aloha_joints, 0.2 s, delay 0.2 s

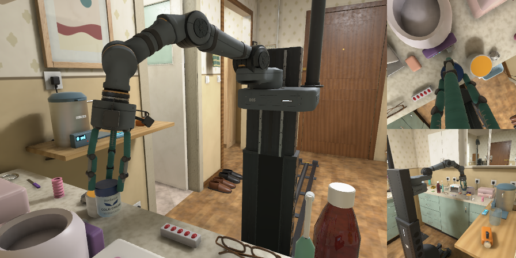R joints 6 14 67 53 -14 56 -49, 739 -207 127, 19 -6 -98, 21 -97 10, 58. Torso joints 915. Camera 1109 259 378, -84 -49 -22, -50 87 -2
[0.105, 0.249, 1.167, 0.928, -0.249, 0.985, -0.850, 0.45, 0.915]

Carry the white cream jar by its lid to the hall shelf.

[0.101, 0.266, 1.111, 0.983, -0.247, 0.985, -0.859, 0.33, 0.915]
